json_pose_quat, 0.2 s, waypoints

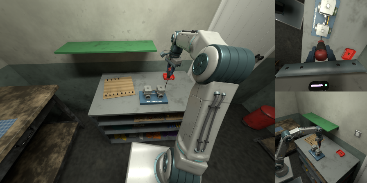R 593 5 290, 0 -1 -100, 88 47 0, 31. Camera 3 161 673, 69 9 -72, 13 -99 0
{"arm": {"position": [0.593, 0.005, 0.290], "rotation": [0.004, 0.514, 0.858, -0.003], "gripper": 0.031}}

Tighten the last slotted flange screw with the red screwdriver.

{"arm": {"position": [0.596, 0.006, 0.289], "rotation": [0.003, 0.842, 0.539, -0.007], "gripper": 0.023}}
